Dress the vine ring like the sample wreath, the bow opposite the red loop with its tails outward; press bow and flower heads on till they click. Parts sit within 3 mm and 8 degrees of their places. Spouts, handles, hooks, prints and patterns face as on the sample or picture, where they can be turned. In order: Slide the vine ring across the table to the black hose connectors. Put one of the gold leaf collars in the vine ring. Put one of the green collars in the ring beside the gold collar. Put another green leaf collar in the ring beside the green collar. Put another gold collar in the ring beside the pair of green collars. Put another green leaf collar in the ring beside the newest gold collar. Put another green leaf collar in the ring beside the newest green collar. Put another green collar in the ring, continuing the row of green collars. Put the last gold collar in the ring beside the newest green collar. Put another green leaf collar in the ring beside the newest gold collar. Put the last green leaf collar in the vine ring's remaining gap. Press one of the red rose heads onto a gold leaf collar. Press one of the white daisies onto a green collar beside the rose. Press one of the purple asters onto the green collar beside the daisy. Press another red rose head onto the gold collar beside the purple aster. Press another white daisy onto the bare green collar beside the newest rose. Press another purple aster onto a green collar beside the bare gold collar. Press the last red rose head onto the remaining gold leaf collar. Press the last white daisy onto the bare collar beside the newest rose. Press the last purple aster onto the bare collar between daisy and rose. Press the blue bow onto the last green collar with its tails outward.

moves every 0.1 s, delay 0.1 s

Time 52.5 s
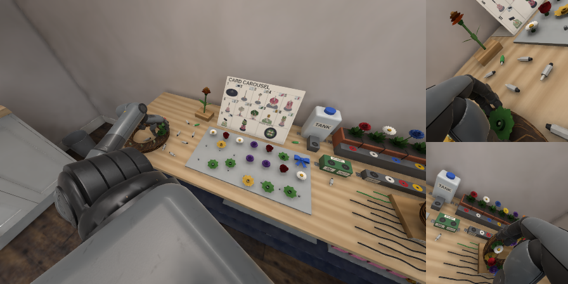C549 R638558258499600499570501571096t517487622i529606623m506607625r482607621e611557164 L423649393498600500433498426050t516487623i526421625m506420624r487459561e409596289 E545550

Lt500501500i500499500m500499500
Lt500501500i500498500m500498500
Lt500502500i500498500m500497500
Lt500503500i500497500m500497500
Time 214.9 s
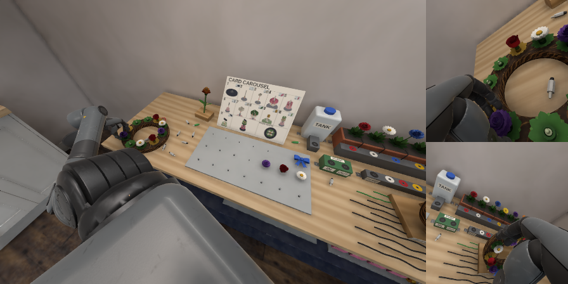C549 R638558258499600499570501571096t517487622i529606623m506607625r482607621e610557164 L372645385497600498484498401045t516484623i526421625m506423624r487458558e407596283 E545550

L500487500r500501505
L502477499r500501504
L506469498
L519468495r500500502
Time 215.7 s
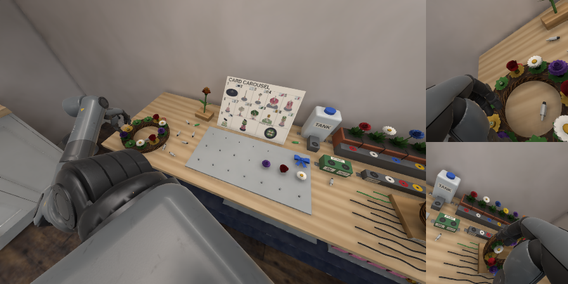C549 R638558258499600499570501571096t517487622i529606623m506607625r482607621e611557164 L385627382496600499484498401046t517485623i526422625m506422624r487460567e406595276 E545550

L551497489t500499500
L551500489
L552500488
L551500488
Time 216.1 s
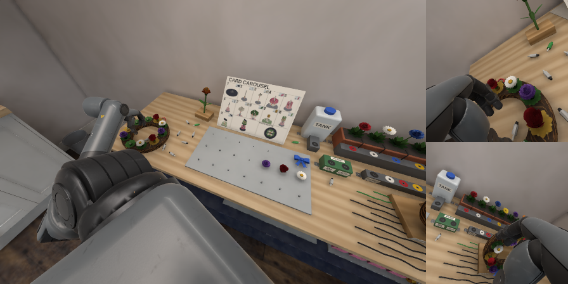C549 R638558258499600499570501571096t517487622i529606623m506607625r482607621e611557164 L411626377496600499485499401045t517484623i526422625m506422624r487460567e411602267 E545550

L551500489
L552500489
L551501488
L551501488
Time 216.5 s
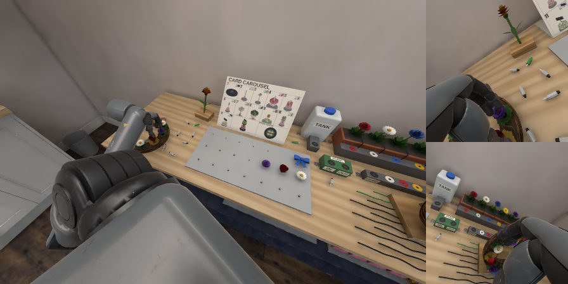C549 R638558258499600499570501571096t517487622i529606623m506607625r482607621e610557164 L431625373496600499485499401045t517484623i526422625m506422624r487460567e415605265 E545550

L552500488
L552500488
L551500488
L551500489500500499500
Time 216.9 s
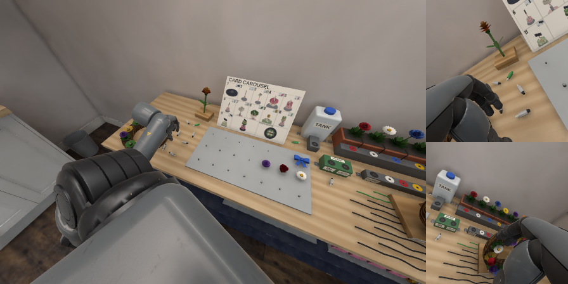C549 R638558258499600499570501571096t517487622i529606623m506607625r482607621e610557164 L456626367497600500485499401045t517484623i526422625m506422624r487460567e421610267 E545550

L551500488
L551500488
L551500488
L551500488
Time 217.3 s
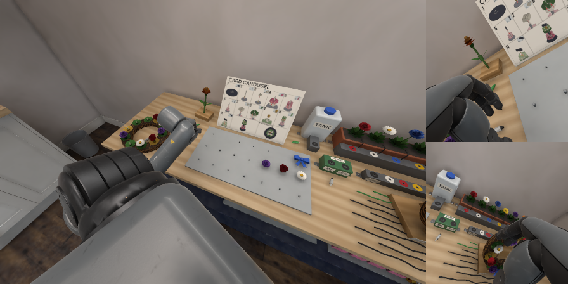C549 R638558258499600499570501571096t517487622i529606623m506607625r482607621e611557164 L478626362497600500485500401045t517484623i526422625m506422624r487460567e428615273 E545550

L551501488
L551501488e523509522
L552500487e526508523
L551500487
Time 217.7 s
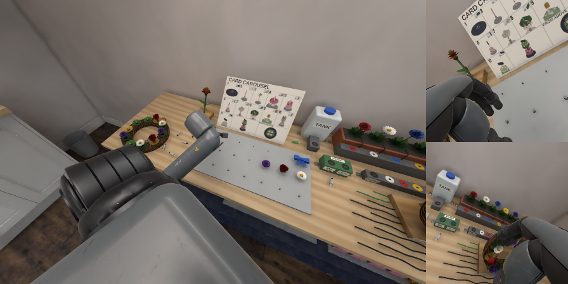C549 R638558258499600499570501571096t517487622i529606623m506607625r482607621e610557164 L498626357497600500485500401045t517484623i526422625m506422624r487460567e436618280 E545550

L551500487
L551500487
L552500487499499499500
L551500487
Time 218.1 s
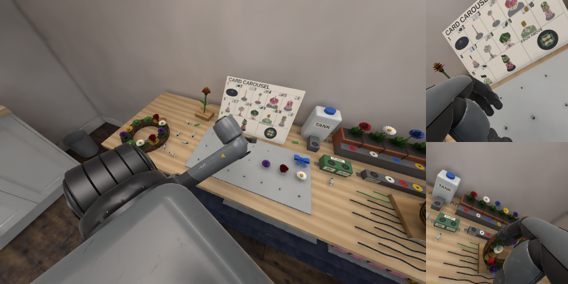C549 R638558258499600499570501571096t517487622i529606623m506607625r482607621e610557164 L523626351498600500485500401045t517484623i526422625m506422624r487460567e455621290 E545550

L551500488
L551500487
L552500486e534494517
L551500486e530489524
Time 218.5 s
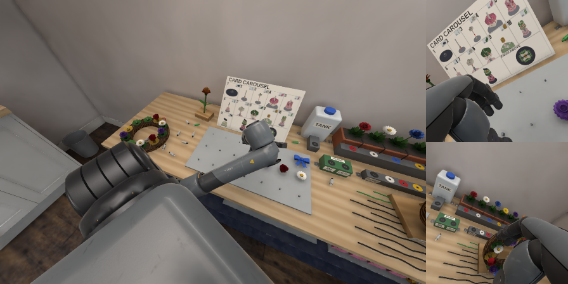C549 R638558258499600499570501571096t517487622i529606623m506607625r482607621e610557164 L546626345498600500486499401045t517484623i526422625m506422624r487460567e472620295 E545550

L550501488e530487525
L550505487e531485523
L549509487e531484518
L547517488e528484515
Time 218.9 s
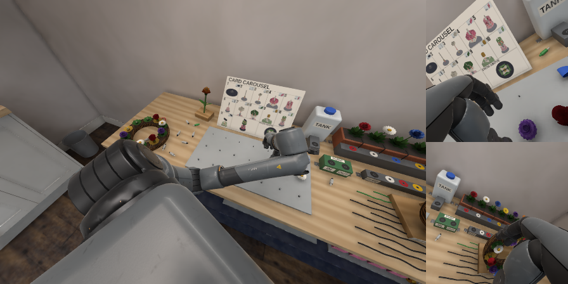C549 R638558258499600499570501571096t517487622i529606623m506607625r482607621e611557164 L566627341498600500486500401045t517484623i526422625m506422624r487460567e482615303 E545550

L542524488e524485513
L530529492500500499500e515489509
L518530496e507495502
L508525498
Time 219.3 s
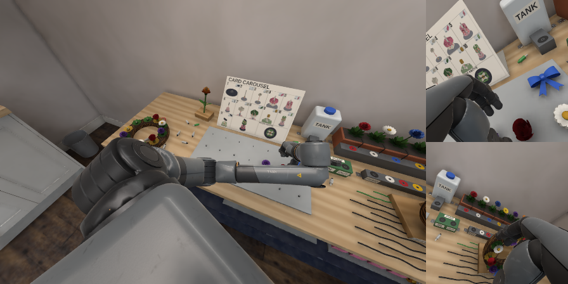C549 R638558258499600499570501571096t517487622i529606623m506607625r482607621e610557164 L583636336498600501486500401045t517484623i526422625m506422624r487460567e492609309 E545550

L502517499
L500509499
hold
hold
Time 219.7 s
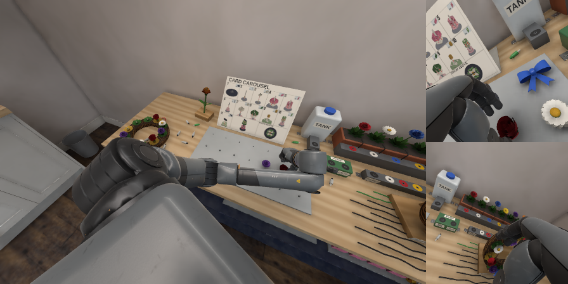C549 R638558258499600499570501571096t517487622i529606623m506607625r482607621e610557164 L586645336499600500486500401045t517484623i526422625m506422624r487460567e493609308 E545550

hold
L499506501
L499512501
L500514501e497499504
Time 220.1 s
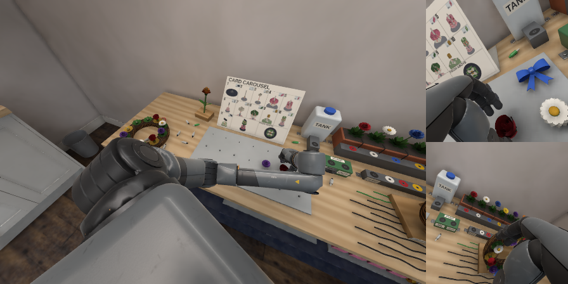C549 R638558258499600499570501571096t517487622i529606623m506607625r482607621e610557164 L585646336499600500486500401045t517484623i526422625m506422624r487460567e493610308 E545550

L501512500e498498505
L500508501
hold
hold
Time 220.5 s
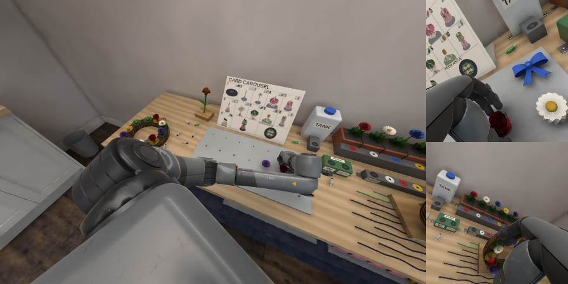C549 R638558258499600499570501571096t517487622i529606623m506607625r482607621e610557164 L586651336499600500486500401045t517484623i526422625m506422624r487460567e492609309 E545550

Lt500498500i500503500m500502500
Lt500492500i499508500m500508500
Lt500488500i499512500m500511500
Lt500499500i500501500m500500501
Lt500495499i500501499m500500499r500500499
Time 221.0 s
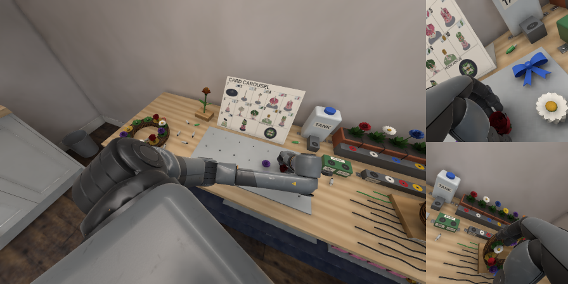C549 R638558258499600499570501571096t517487622i529606623m506607625r482607621e610557164 L586651336499600500486500401034t517479624i526428625m506428625r487460567e492609309 E545550

Lt501489497i500503498m500503498r500500497
Lt501485497i500507499m500506498
Lt501488497r500500497
Lt501487498i499509499m500507499r500500497
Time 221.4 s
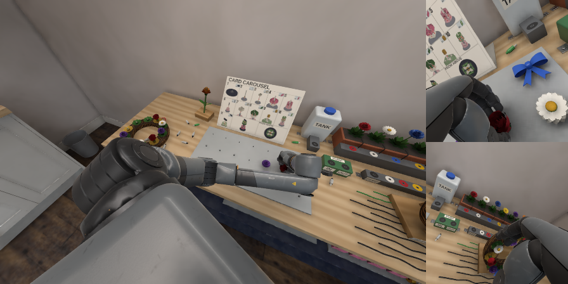C549 R638558258499600499570501571096t517487622i529606623m506607625r482607621e610557164 L586651336499600500486500401031t517476623i526428624m506428624r487460564e492609309 E545550

Lm500508498r500500497
Lt501487497i499509498r500500497
L499499500t501486497r500500497
L499494500
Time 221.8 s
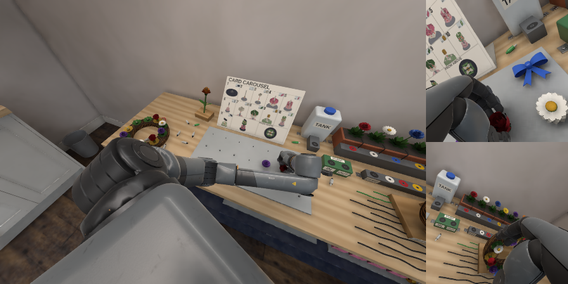C549 R638558258499600499570501571096t517487622i529606623m506607625r482607621e610557164 L586651336499600500486500401029t517475623i526430624m506430624r487459560e492609309 E545550

L499486500r500499498
L498475500
L495467501
L489460504t502487497r500499499
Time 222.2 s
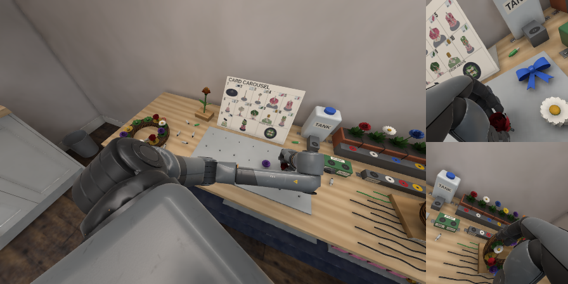C549 R638558258499600499570501571096t517487622i529606623m506607625r482607621e610557164 L585643336499600500486500401027t516474623i526431624m506430624r487459558e492609310 E545550

L481455506500501500500
L470459509e482498514
L461467512
L455477515
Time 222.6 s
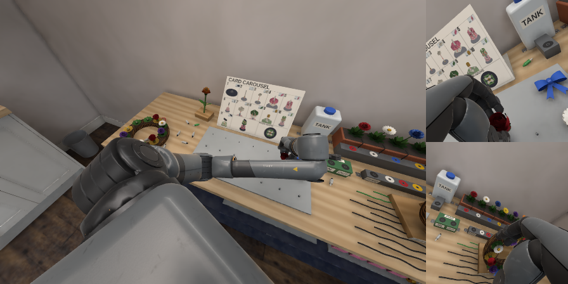C549 R638558258499600499570501571096t517487622i529606623m506607625r482607621e610557164 L577627338500600500485500401027t517474623i526431624m506431624r487458557e488608314 E545550

L451485516500501501500
L449493515
L448497516
L449500516e451501499
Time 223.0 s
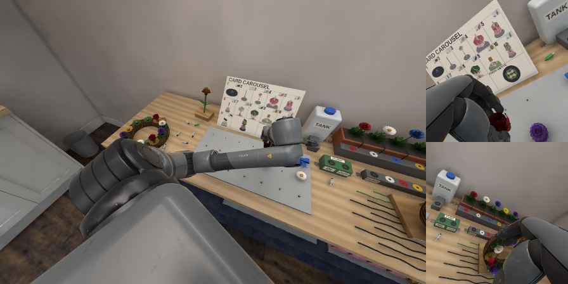C549 R638558258499600499570501571096t517487622i529606623m506607625r482607621e610557164 L556619345499600500484500401027t517474623i526431624m506431624r487458557e471610316 E545550

L448500516
L448500516
L449500516500501500500
L449500516
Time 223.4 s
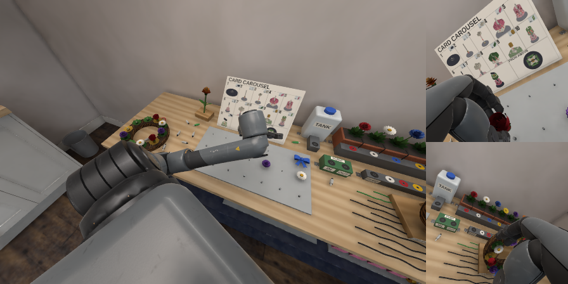C549 R638558258499600499570501571096t517487622i529606623m506607625r482607621e611557164 L534619352499600500484500401027t517474623i526431624m506431624r487458557e450610313 E545550

L449500516
L449500516500500501500e456489479
L448500516e459487476
L448500516500501500500e464488472
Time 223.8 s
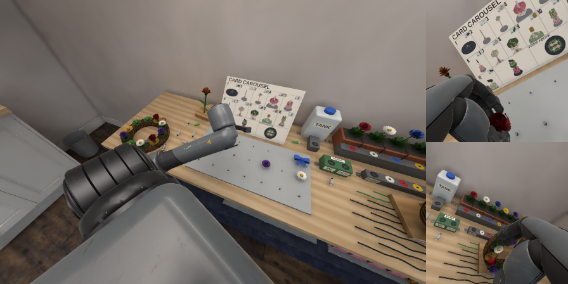C549 R638558258499600499570501571096t517487622i529606623m506607625r482607621e610557164 L511619359499600500483500402027t517474623i526431624m506431624r487458557e430607305 E545550

L449500516
L449500516
L449500516500500501500
L449500517
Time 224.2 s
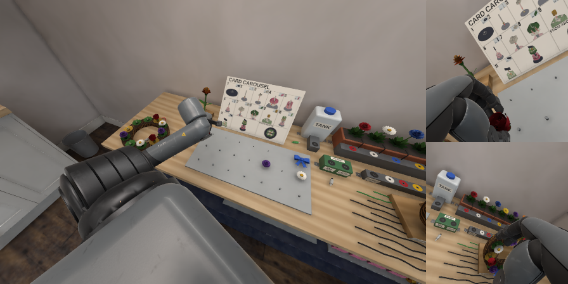C549 R638558258499600499570501571096t517487622i529606623m506607625r482607621e611557164 L489619365499600499481499402027t517474623i526431624m506431624r487458557e416602292 E545550

L449500517
L449500516500501500500
L448500516e487490482
L449500516e488489486
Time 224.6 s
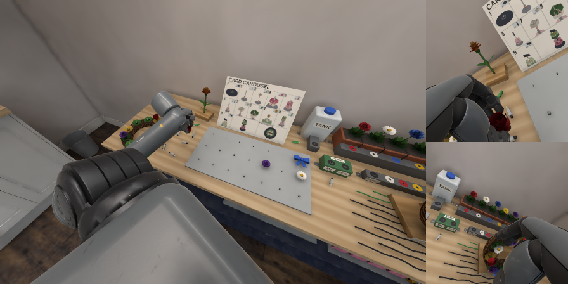C549 R638558258499600499570501571096t517487622i529606623m506607625r482607621e610557164 L466619372499600499480499402027t517474623i526431624m506431624r487458557e410599281 E545550

L449500516501500501500
L449500516
L449500516
L449500516500501500500
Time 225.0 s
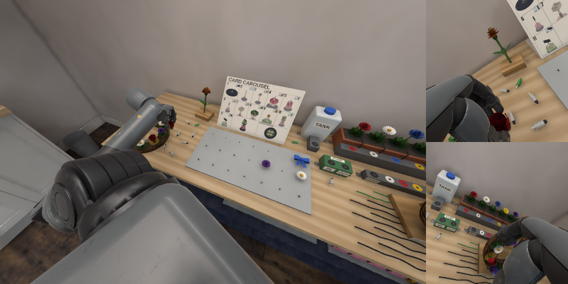C549 R638558258499600499570501571096t517487622i529606623m506607625r482607621e611557164 L444619379498600499480499402027t517474623i526431624m506431624r487458557e405595276 E545550

L449500516
L449500516
L449500516
L449500516
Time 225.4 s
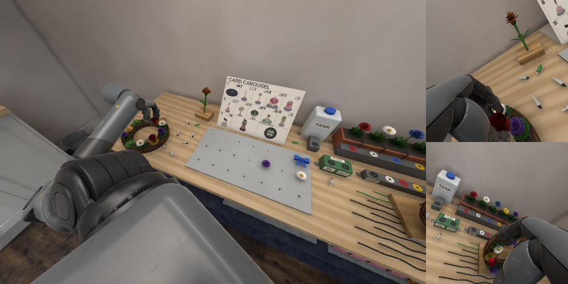C549 R638558258499600499570501571096t517487622i529606623m506607625r482607621e611557164 L421619386498600499479498402027t517474623i526431624m506431624r487458557e403591277 E545550

L449500516501501501500
L449500516
L449501517
L449504517
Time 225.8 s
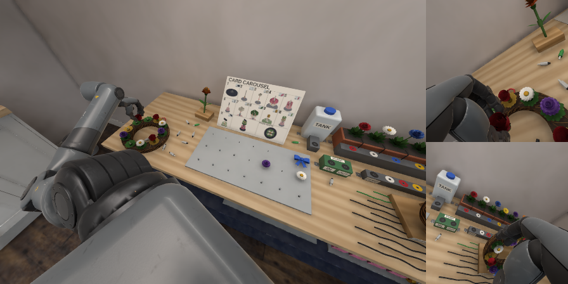C549 R638558258499600499570501571096t517487622i529606623m506607625r482607621e611557164 L396619394498600499478499403027t517474623i526431624m506431624r487458557e401586286 E545550

L450509516
L454517515
L458524513500501500500m500505500r500499499
L469529510
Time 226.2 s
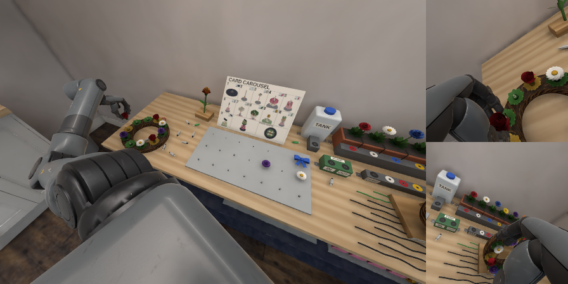C549 R638558258499600499570501571096t517487622i529606623m506607625r482607621e611557164 L377623400498600499478498403027t517474623i526431624m506431624r487458557e402582295 E545550

L481530506500500501500
L491525503
L497517501
L500508500
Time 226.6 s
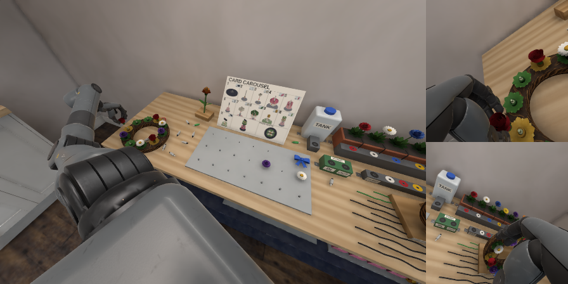C549 R638558258499600499570501571096t517487622i529606623m506607625r482607621e611557164 L367636402499600498477498403027t517474623i526431624m506431625r486457556e407580306 E545550

L500503499
hold
hold
L504504499501500502500
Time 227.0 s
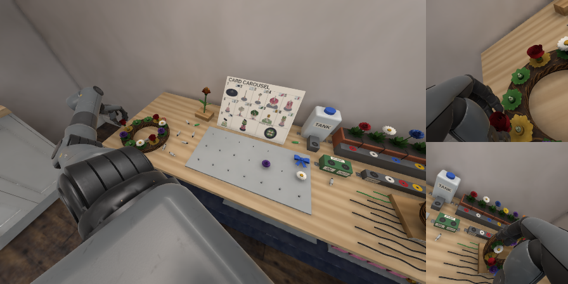C549 R638558258499600499570501571096t517487622i529606623m506607625r482607621e611557164 L367637403498600498477498403029t517476623i526430624m506430625r486457556e407581306 E545550

L507507498502500503500
L506509497
L504508498501500501500
L502507500
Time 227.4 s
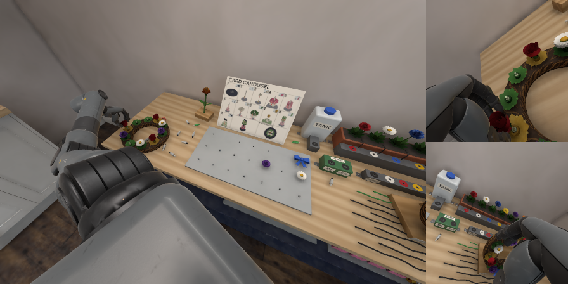C549 R638558258499600499570501571096t517487622i529606623m506607625r482607621e610557164 L369640402495600500477499403031t517477624i526429624m506429625r486457556e407584302 E545550

L500506500
hold
L500503500
hold
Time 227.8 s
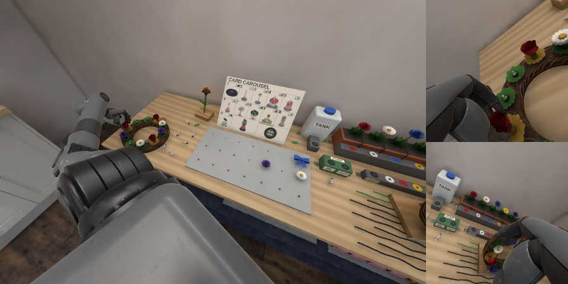C549 R638558258499600499570501571096t517487622i529606623m506607625r482607621e610557164 L369642402495600501477500403031t517477624i526429624m506429625r486457556e407585302 E545550

hold
L500504500t503476493i499513497m500511495r500501501
L500506500t504469489i499517496m500515494
L499508500t504468489
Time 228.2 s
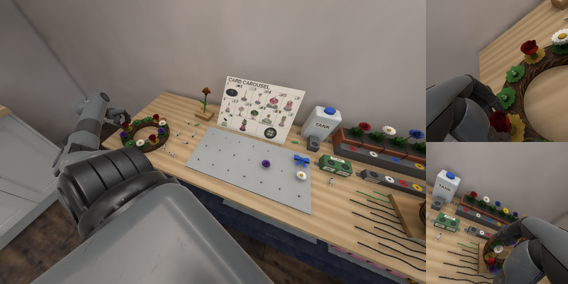C549 R638558258499600499570501571096t517487622i529606623m506607625r482607621e610557164 L369642402495600501477500403031t517477623i526429624m506429625r486457556e407585302 E545550

L499509500
L499510501r500499499
L499510501
hold
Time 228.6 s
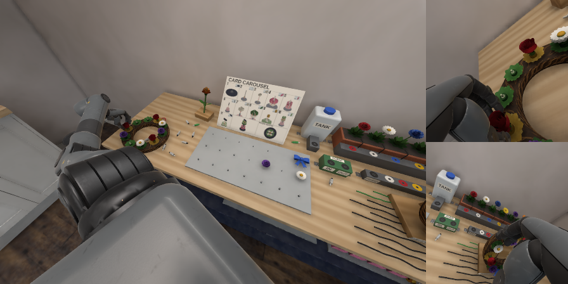C549 R638558258499600500570501571096t517487622i529606623m506607625r482607621e610557165 L369643402495600501477500403030t517476623i526429625m506430625r486457556e407585304 E545550

hold
Lt503470490m500514495
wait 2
L499506500
L499503500
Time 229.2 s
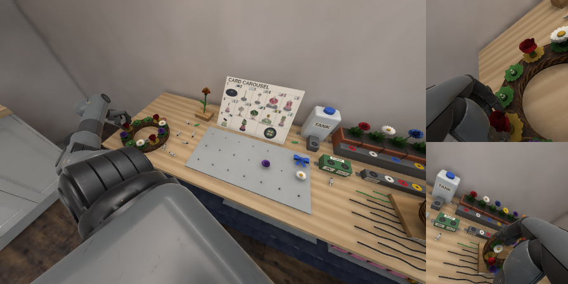C549 R638558258499600500570501571096t517487622i529606623m506607625r482607621e610557165 L369643403494600501477500403030t517476623i526429625m506430625r486457556e407585304 E545550

L499502501
L499500501t502477493i499512497m500510496
Lt501492498i500504499m500504499
L499500501t500501500i500499500m500499500
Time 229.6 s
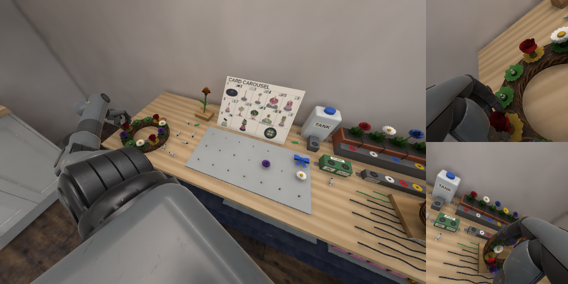C549 R638558258499600499570501571096t517487622i529606623m506607625r482607621e610557164 L369643402495600501477499403030t517476623i526429625m506429625r486457556e407585303 E545550

Lt500501500i500499500
L500499500t500501500i500498500m500498500
Lt500501500i500498500m500498500
L500500500t500505500i501495500m500495500r500501502
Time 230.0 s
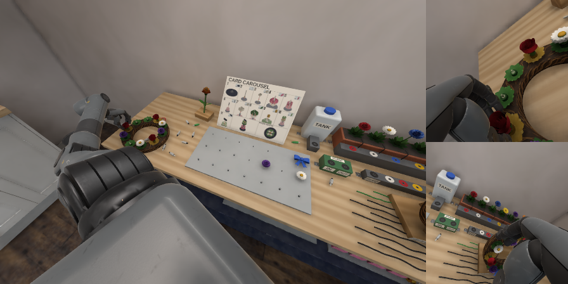C549 R638558258499600499570501571096t517487622i529606623m506607625r482607621e611557164 L369643402495600501477499403036t517479623i526427625m506427625r486457556e407585302 E545550

Lr500502505
Lt500503500i500498500r500503506
L500499500r500502507
L500494500r500501505
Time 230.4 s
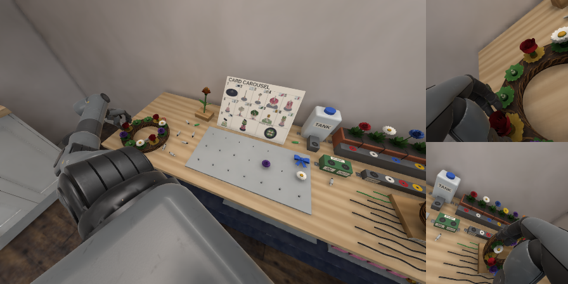C549 R638558258499600499570501571096t517487622i529606623m506607625r482607621e610557164 L369643402495600501477499403044t517484623i526423625m506423625r487460562e407585302 E545550

L500487500m500501500r500500504
L502477499t500499500
L507471496500501500500e489493486
L524475491500502500500
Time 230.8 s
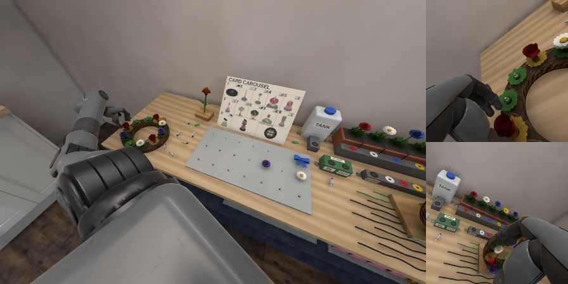C549 R638558258499600499570501571096t517487622i529606623m506607625r482607621e611557164 L370636402495600501477500403043t517483623i526423625m506424625r487460566e404583299 E545550

L540484486500503499500
L548491484500503499500
L550495484500504500500
L551498484499504500500
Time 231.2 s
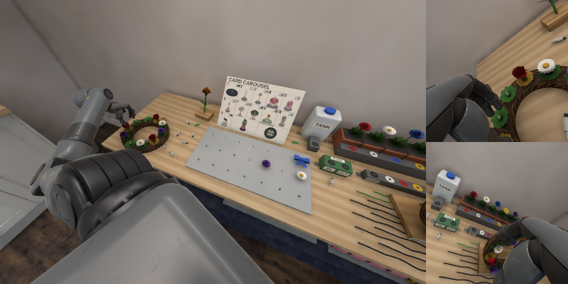C549 R638558258499600499570501571096t517487622i529606623m506607625r482607621e611557164 L387629396494600502473500404043t517483623i526423625m506424625r487460566e402587286 E545550

L551500483499504499500t500503500i500498500m500497500
L551501483499505499500
L551500483500505499500
L551500484500505499500
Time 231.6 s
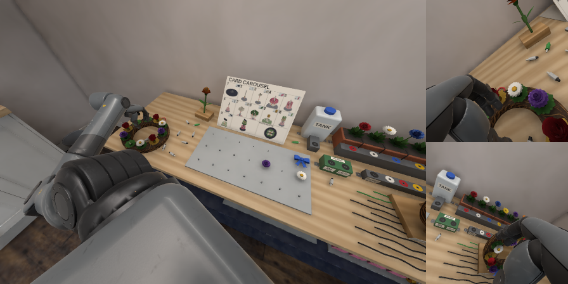C549 R638558258499600499570501571096t517487622i529606623m506607625r482607621e611557164 L409629389495600501466499406047t517485623i526422625m506421625r487460566e403592277 E545550

L550500484499505499500
L550500484499505499500
L550501484499505499500
L550500484500505499500
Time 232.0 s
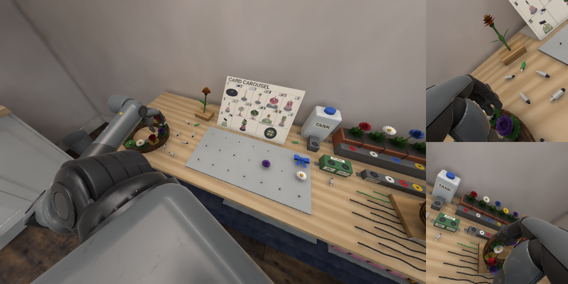C549 R638558258499600499570501571096t517487622i529606623m506607625r482607621e610557164 L429629383495600502460500408048t517486623i526421625m506421625r487460566e405594274 E545550

L551500484500506499500
L550500484500506500500
L550500484499506500500
L551500484499506499500
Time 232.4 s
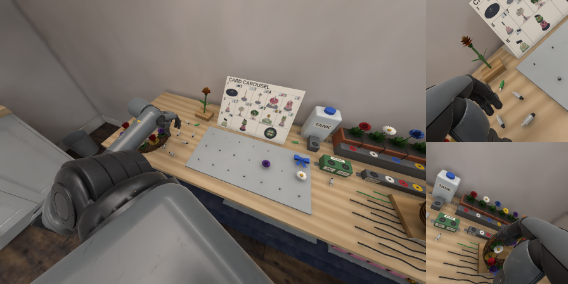C549 R638558258499600499570501571096t517487622i529606623m506607625r482607621e611557164 L454629376496600502452500412048t517486623i526421625m506421625r487460566e408598275 E545550

L549500484500505499500
L550500484500505500500
L551500483499506500500
L550500484499506499500
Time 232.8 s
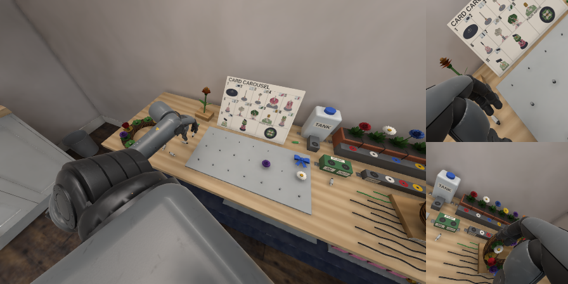C549 R638558258499600499570501571096t517487622i529606623m506607625r482607621e611557164 L473629370496600502446500416048t517486623i526421625m506421625r487460566e411600278 E545550

L550500484500506499500
L550500484500506500500
L550500484500506500500
L551500484500506499500
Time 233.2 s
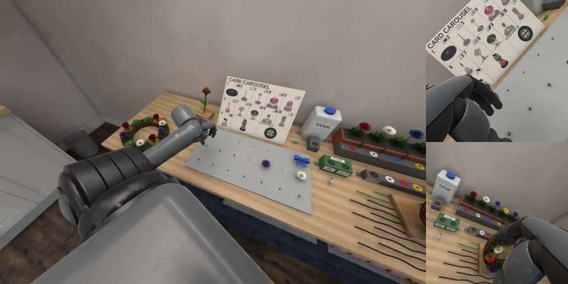C549 R638558258499600499570501571096t517487622i529606623m506607625r482607621e611557164 L495629363497600502439499421048t517486623i526421625m506421625r487460566e416604286 E545550

L550500484499506499500
L550500484499506499500
L550500484500506499500
L550500483500506499500
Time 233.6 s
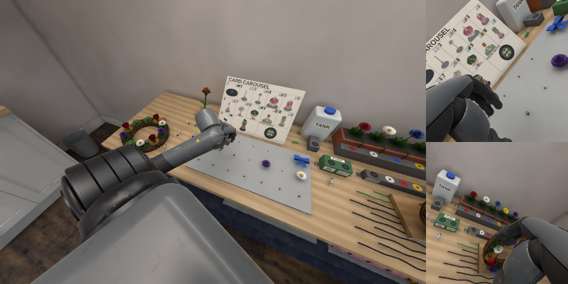C549 R638558258499600499570501571096t517487622i529606623m506607625r482607621e610557164 L517629356497600502432499427048t517486623i526421625m506421625r487460566e427609297 E545550

L551500483499506500500
L550499484499505500500
L550499484500505499500
L550500484500505499500
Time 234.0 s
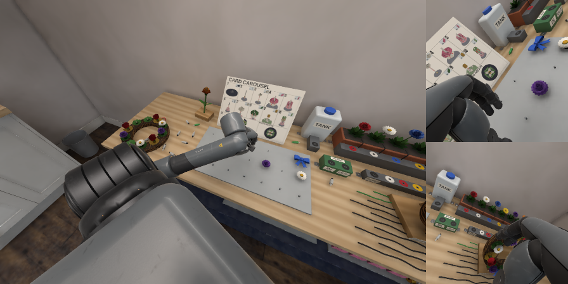C549 R638558258499600499570501571096t517487622i529606623m506607625r482607621e610557164 L539629349498600501426499433048t517486623i526421625m506421625r487460566e443612306 E545550

L550500484500506499500
L551499483500505499500
L550500484500505499500
L550500484500505500500
